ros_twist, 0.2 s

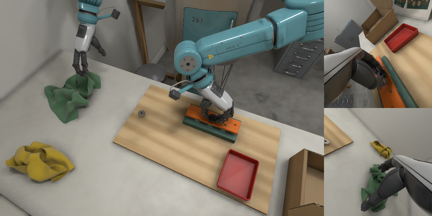R 420 -373 129, 0 0 -100, 98 -18 0, 96, tips 15 -12 123, 21 106 124, 4 106 125. L 516 79 80, 0 0 -100, -15 -99 0, 24, tips 16 -26 124, 21 -66 125, 4 -64 124. Base. Camera 852 28 592, -53 -19 -83, -27 96 -5

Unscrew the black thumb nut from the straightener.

right_twist: {linear: {x: 0.000, y: 0.000, z: 0.000}, angular: {x: 0.00, y: 0.00, z: 0.00}}
right_gripper: {position: 0.096}
right_thumb: {thumb_x: 0.000, thumb_y: 0.000, thumb_z: 0.000}
right_index: {index_x: 0.000, index_y: 0.000, index_z: 0.000}
right_middle: {middle_x: 0.000, middle_y: 0.000, middle_z: 0.000}
left_twist: {linear: {x: 0.002, y: 0.002, z: 0.002}, angular: {x: 0.00, y: -0.01, z: -1.44}}
left_gripper: {position: 0.028}
left_thumb: {thumb_x: 0.000, thumb_y: 0.015, thumb_z: -0.001}
left_index: {index_x: -0.001, index_y: -0.014, index_z: 0.000}
left_middle: {middle_x: 0.000, middle_y: -0.017, middle_z: 0.000}
cmd_vel: {linear: {x: 0.000, y: 0.000}, angular: {z: 0.00}}
